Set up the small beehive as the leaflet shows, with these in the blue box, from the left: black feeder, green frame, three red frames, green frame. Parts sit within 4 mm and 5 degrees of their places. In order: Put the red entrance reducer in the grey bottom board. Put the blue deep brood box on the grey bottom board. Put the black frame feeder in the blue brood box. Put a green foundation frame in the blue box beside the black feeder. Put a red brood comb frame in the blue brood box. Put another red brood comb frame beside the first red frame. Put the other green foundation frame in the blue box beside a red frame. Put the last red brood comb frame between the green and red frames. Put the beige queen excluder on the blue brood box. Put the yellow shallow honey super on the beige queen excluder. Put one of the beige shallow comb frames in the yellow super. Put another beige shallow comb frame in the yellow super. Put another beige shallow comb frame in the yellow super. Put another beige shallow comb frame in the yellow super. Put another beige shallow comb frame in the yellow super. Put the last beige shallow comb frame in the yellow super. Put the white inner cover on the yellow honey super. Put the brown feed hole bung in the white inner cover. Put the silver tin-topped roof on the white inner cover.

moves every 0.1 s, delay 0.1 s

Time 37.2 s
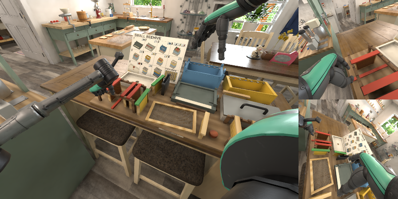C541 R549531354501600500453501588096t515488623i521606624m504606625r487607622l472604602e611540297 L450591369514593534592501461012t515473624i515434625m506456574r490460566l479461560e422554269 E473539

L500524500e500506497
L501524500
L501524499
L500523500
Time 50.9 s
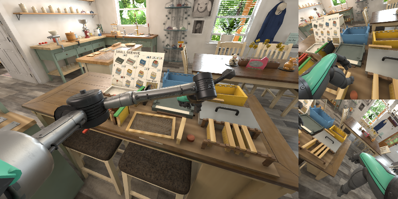C535 R627533271500600499538501593096t515488623i521606624m504606625r487607622l472604602e622542187 L557582351536593511528500404027t515474624i524432625m506432625r490460567l479461560e462553322 E523532

hold
hold
hold
hold
hold
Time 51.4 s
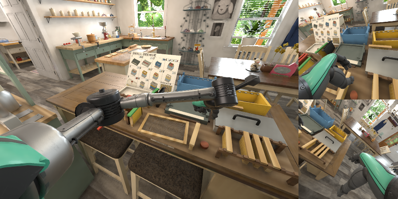C534 R628534265500600499542501591096t515488623i521606624m504606625r487607622l472604602e620542181 L562582348536593509523500403027t515474624i524432625m506432625r490460567l479461560e467553323 E526532

L489500502499498501500
L476499505499495502500
L463499508498493503500
L454500510497491503500
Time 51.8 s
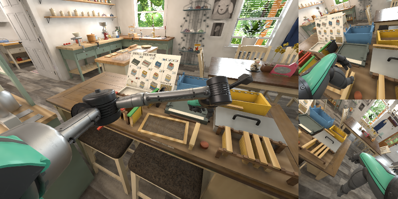C534 R628534265500600499542501591096t515488623i521606624m504606625r487607622l472604602e620542181 L553582350533594510530499404027t515474624i524432625m506432625r490460567l479461560e460554324 E526532

L450500511497490503500e466498503
L450500510497490504500e466496502
L450499511497491505500e467497500
L450500511497490505500e467498498
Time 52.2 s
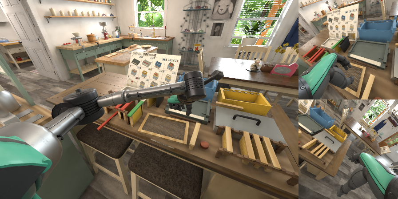C534 R628534265500600499542501591096t515488623i521606624m504606625r487607622l472604602e620542181 L531582354527596510543497410027t515474624i524432625m506432625r490460567l479461560e445553325 E526532

L450499511497490504500e467497496
L450499511497490504500e467495495
L450500510497490504500
L450500511497490505500
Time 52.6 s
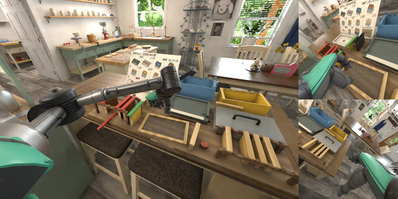C534 R628533265500600499542501591096t515488623i521606624m504606625r487607622l472604602e620542181 L509582359520597509556496418027t515474624i524432625m506432625r490460567l479461560e431552322 E526532

L450499511497490505500
L450499511497490504500
L451500511497491504500
L451500510497491504500e472490487
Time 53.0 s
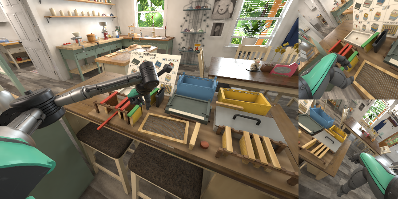C534 R628533265500600499542501591096t515488623i521606624m504606625r487607622l472604602e620542181 L487582363514599507568496427027t515474624i524432625m506432625r490460567l479461560e417550317 E526532

L450499511497490504500e473489486
L450499511497490504500e475491485
L450500511497490504500e478492485
L451500511497490504500
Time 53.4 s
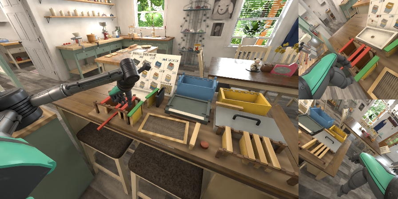C534 R628534265500600499542501591096t515488623i521606624m504606625r487607622l472604602e620542181 L465582367507600504578497438027t515474624i524432625m506432625r490460567l479461560e406546311 E526532

L450500511497490505500
L451501510497490505500
L454506510497490504500
L459515509498491504500
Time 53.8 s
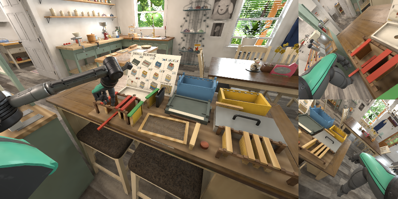C534 R628534265500600499542501591096t515488623i521606624m504606625r487607622l472604602e620542181 L443583372501600500587499450027t515474624i524432625m506432625r490460567l479461560e399543305 E526532

L472530506499494503500
L486542503
L495546501
L499542500
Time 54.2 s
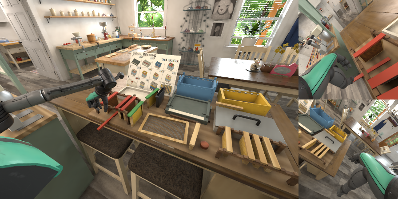C534 R628534265500600499542501591096t515488623i521606624m504606625r487607622l472604602e620542181 L435600373499600499589501455027t515474624i524432625m506432625r490460567l479461560e397545303 E526532

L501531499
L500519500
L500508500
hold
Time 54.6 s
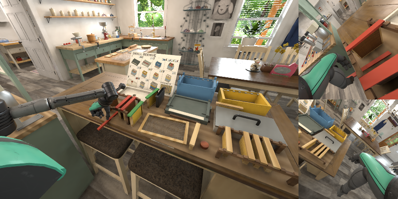C534 R628534265500600499542501591096t515488623i521606624m504606625r487607622l472604602e620542181 L435609373499600499589501455027t515474624i524432625m506432625r490460567l479461560e398548303 E526532

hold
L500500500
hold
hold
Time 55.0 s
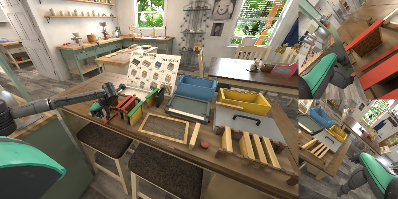C534 R628534265500600499542501591096t515488623i521606624m504606625r487607622l472604602e620542181 L435609373499600499589501455027t515474624i524432625m506432625r490460567l479461560e398548303 E526532

hold
L503502505500500499500
L506506510500500498500
L505512508e506502506
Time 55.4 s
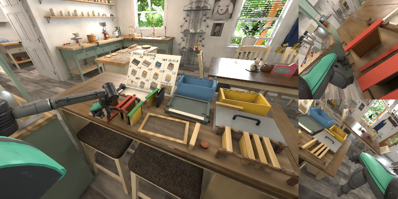C534 R628534265500600499542501591096t515488623i521606624m504606625r487607622l472604602e620542181 L437611375500600499589499455027t515474624i524432625m506432625r490460567l479461560e400549304 E526532

L502517503
L501515501
L500511500
L499506499
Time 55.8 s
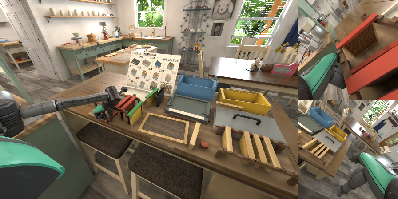C534 R628533265500600499542501591096t515488623i521606624m504606625r487607622l472604602e620542181 L437617376500600499589499455027t515474624i524432625m506432625r490460567l479461560e401550305 E526532

hold
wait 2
L500502500500500500500t500495500i500504500m500505500
Lt500490500i500510500m500510500
Lt500498500i500501500m499500500
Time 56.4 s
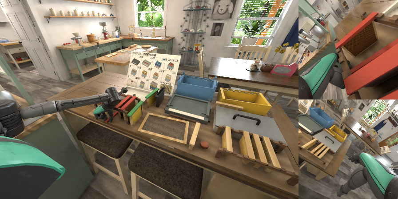C534 R628533265500600499542501591096t515488623i521606624m504606625r487607622l472604602e620542181 L437617377500600500589500455025t515474624i524433625m506434625r490460567l479461560e401550306 E526532

L499502499t501492498i499502499m500501499r500500498l500500498
L498502500t501489498i499502500m500502499r500500497l501500497
Li500504500r500500497
Li500503500r500500497l501500497
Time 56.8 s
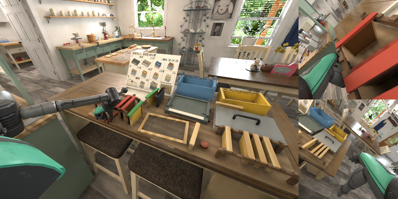C534 R628534265500600499542501591096t515488623i521606624m504606625r487607622l472604602e620542181 L437617376500600500589499455013t515466624i523438625m506438624r490460564l479461558e401550305 E526532

Lm500503499r500500497
Li500502499m500503499r500500497l500500498
Lr500500497l500500498
Lm500504499l500499498
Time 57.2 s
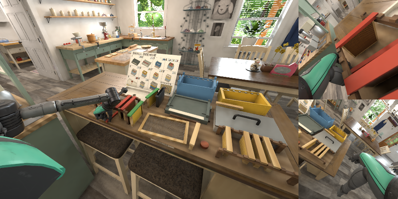C534 R628533265500600499542501591096t515488623i521606624m504606625r487607622l472604602e620542181 L437617376500600500589500455011t516465624i523439625m506439625r490460561l479461555e401550305 E526532

hold
Lr500499498l500499499
L498501497
L496500492
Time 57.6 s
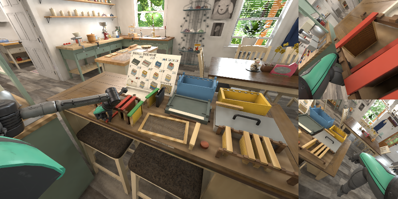C534 R628533265500600499542501591096t515488623i521606624m504606625r487607622l472604602e620542181 L437617376500600500589500455010t516465624i524439625m507440625r490459558l479459553e401550305 E526532

L494499488t499495498m499503499r499499499l500499499
L493499486
L493499486
L493499487
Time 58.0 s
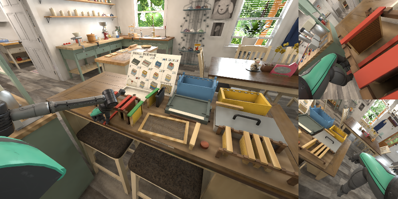C534 R628533265500600499542501591096t515488623i521606624m504606625r487607622l472604602e620542181 L434617370500600500589500455010t516465624i524439625m506440625r490459558l478458552e397547302 E526532

L493499487
L493499487
L493500487
L493500487
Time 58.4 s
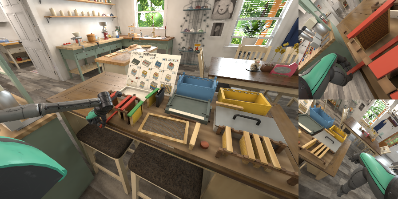C534 R628533265500600499542501591096t515488623i521606624m504606625r487607622l472604602e620542181 L431616365500600500589500455010t516465624i524439625m506440625r490459558l478458552e393545298 E526532

L493500487
L493500487
L493500487
L494500486
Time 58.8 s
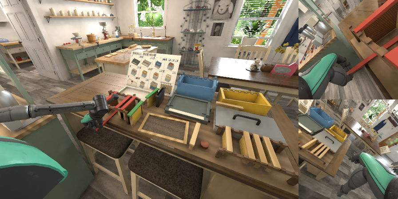C534 R628533265500600499542501591096t515488623i521606624m504606625r487607622l472604602e620542181 L428616359500600500589500455010t516465624i524439625m506440625r490459558l478458552e390541294 E526532

L494500486
L493499487
L493499487
L493500487
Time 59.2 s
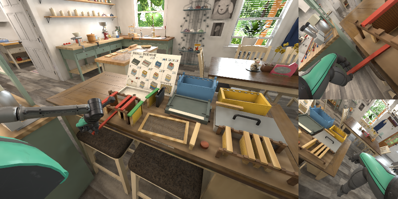C534 R628533265500600499542501591096t515488623i521606624m504606625r487607622l472604602e620542181 L425616353500600500589500455010t516465624i524439625m506440625r490459558l478458552e387538290 E526532

L493500487
L493499487
L493499487
L493499487
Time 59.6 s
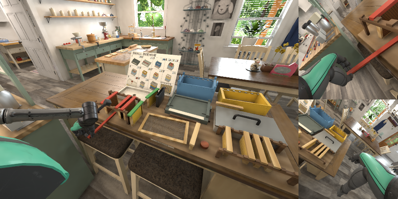C534 R628533265500600499542501591096t515488623i521606624m504606625r487607622l472604602e620542181 L422616347500600500589499455010t516465624i524439625m506440625r490459558l478458552e385534285 E526532

L495497490
L497493494
L499492498
hold
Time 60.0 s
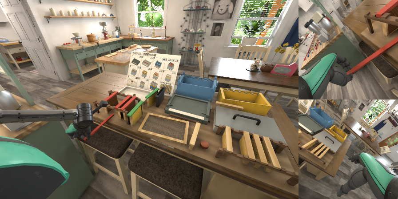C534 R628533265500600499542501591096t515488623i521606624m504606625r487607622l472604602e620542181 L421614344501600500589499455010t516465624i524439625m506440625r490459558l478458552e384531282 E526532

hold
hold
L500488500
L500474500
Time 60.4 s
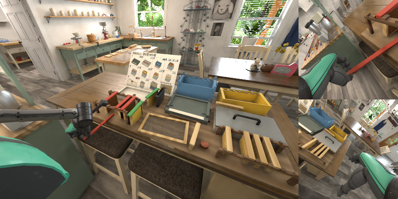C534 R628533265500600499542501591096t515488623i521606624m504606625r487607622l472604602e620542181 L421612344500600500589499455010t516465624i524439625m506440625r490459558l478458552e384531282 E526532

L500461500
L500453500
L504449502
L509452504
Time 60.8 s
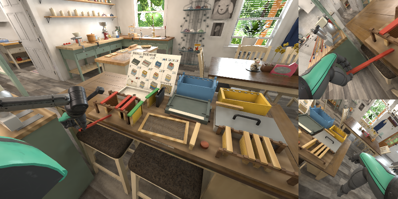C534 R628533265500600499542501591096t515488623i521606624m504606625r487607622l472604602e620542181 L422593345501600500589499455008t516464623i523441624m506440625r490459558l478458552e382527277 E526532

L516465507500504500500
L524479510500510500500t499497499m500504498r500499500
L534490513499514500500t500499500m500501500
L542495517500516500500t500499500
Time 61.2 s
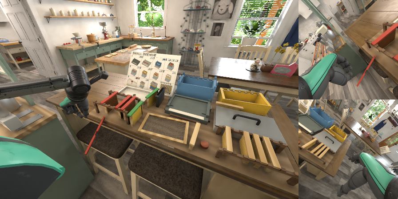C534 R628533265500600499542501591096t515488623i521606624m504606625r487607622l472604602e620542181 L432582349501600499583499444003t515461622i523441624m506443623r490458558l478458552e385531283 E526532

L537497515500514500500t500503502i500501501m501499502r500502509l501503507
L519499508500507500500
Li500502501
Lt500498500i500499500m500502499r500500502l500500502
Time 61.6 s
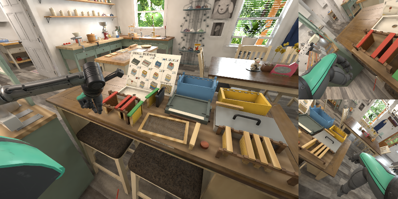C534 R628534265500600499542501591096t515488623i521606624m504606625r487607622l472604602e620542181 L441581353500600499575499434006t515463624i523442625m507442625r490460566l479461559e388536291 E526532

Lt500500501i500501500m500501500
L500500500t500501500
hold
Lt500501500
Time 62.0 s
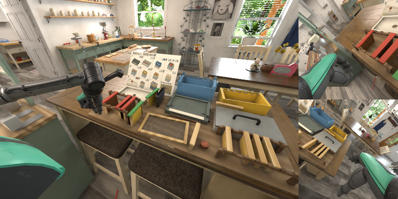C534 R628533265500600499542501591096t515488623i521606624m504606625r487607622l472604602e620542181 L442581353500600499575499434006t515464624i523443625m507443625r490460566l479461559e388536291 E526532

hold
hold
L503499509501499499500t500506500i500494500m500494500
L508499521502499498500t500511500i500488500m500488500
L513499534503498496500t500512500i500488500m500487500
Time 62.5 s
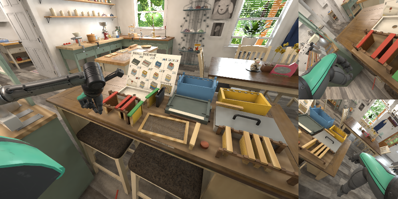C534 R628533265500600499542501591096t515488623i521606624m504606625r487607622l472604602e620542182 L443581356501600500576499435011t515466624i523440625m507440625r490460566l479461559e390538294 E526532

L517499542503497495500
L519500544503497496500
L521500543503497496500
L524501542503497497500
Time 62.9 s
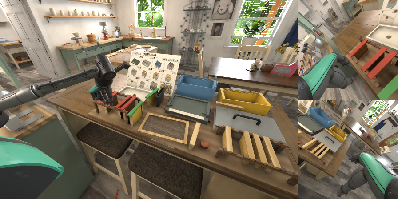C534 R628533265500600499542501591096t515488623i521606624m504606625r487607622l472604602e620542181 L450581373507600504578497438031t515476624i523430625m507429625r490460566l479461559e401546306 E526532

L527502541503497497500
L530505539502498498500e538509525
L533506537501498499500e542505524
L536506533500498500500
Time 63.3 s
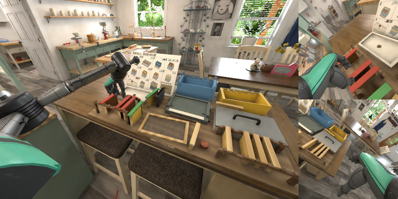C534 R628533265500600499542501591096t515488623i521606624m504606625r487607622l472604602e620542181 L462582391511599506580495441032t515477624i523430625m507429625r490460566l479461559e418551317 E526532

L540507529500498501500
L543508523499499503500
L546509517499499504500
L545508511499500505500
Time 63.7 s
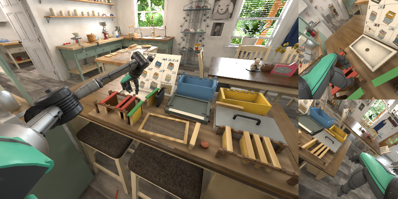C534 R628533265500600499542501591096t515488623i521606624m504606625r487607622l472604602e620542181 L479586403508600503582495443032t515477624i523430625m507429625r490460566l479461559e441551325 E526532

L540506506498501506500
L529504502498500505500
L518503500499500503500
L508501500
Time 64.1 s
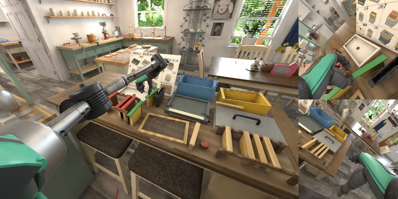C534 R628533265500600499542501591096t515488623i521606624m504606625r487607622l472604602e620542181 L493588405501600500582499443032t515477624i523430625m507429625r490460566l479461559e459548326 E526532

hold
hold
hold
hold
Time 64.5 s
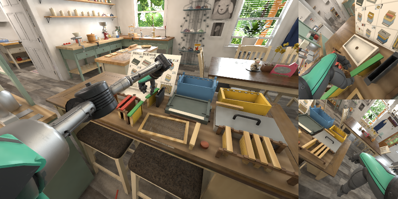C534 R628533265500600499542501591096t515488623i521606624m504606625r487607622l472604602e620542181 L495588405500600500582500443032t515477624i523430625m507429625r490460566l479461559e460548326 E526532

L500508500501500500500
L499516501
L498518501
L499514500
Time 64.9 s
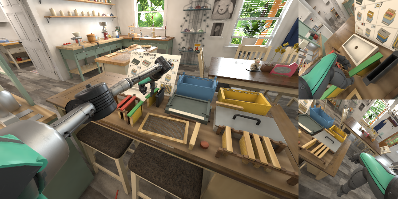C534 R628533265500600499542501591096t515488623i521606624m504606625r487607622l472604602e620542181 L495593406500600501582500443032t515477624i523430625m507429625r490460566l479461559e460551325 E526532

L500508500
hold
hold
hold
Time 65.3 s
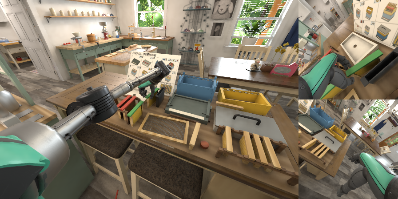C534 R628533265500600499542501591096t515488623i521606624m504606625r487607622l472604602e620542181 L495596406500600501582500443032t515477624i523430625m507429625r490460566l479461559e460552325 E526532

hold
L499499500
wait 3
Lt500493500i500505500m500506500
Lt500488500i500510500m500511500
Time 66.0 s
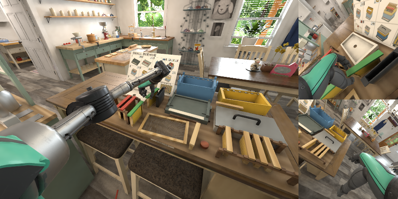C534 R628533265500600499542501591096t515488623i521606624m504606625r487607622l472604602e620542181 L494596406500600501582500443030t515476625i523431625m507430625r490460566l479461559e459552325 E526532

Lt500491500i500511500m500512500
Lt501493498i500503499m499503498r500500499
Lt502484494i499505497m499505496r500500497l500499498
Lt503473489i498509496m499509495l501500497
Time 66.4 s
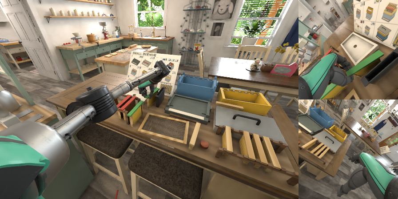C534 R628533265500600499542501591096t515488623i521606624m504606625r487607622l472604602e620542181 L494596406500600501582500443016t515468624i524437625m506437625r490460565l479461559e460552325 E526532

Lt503474489i498512496m499511495r500500497l501500497
Lt502476490m500512495r500500497l501499497
Lt502477491i498514496r500500497l501499498
Lm500513495r500500497l500500498
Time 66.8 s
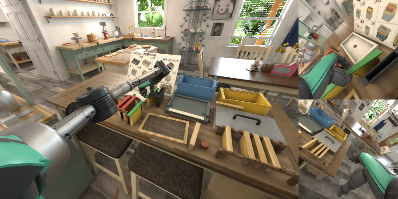C534 R628533265500600499542501591096t515488623i521606624m504606625r487607622l472604602e620542181 L494596406500600501582500443014t515466623i523436625m507437625r490460561l479460555e460552325 E526532

Lr500499497l500500498
L500494500
L500485500i499513495r500499497l500499498
L500476500
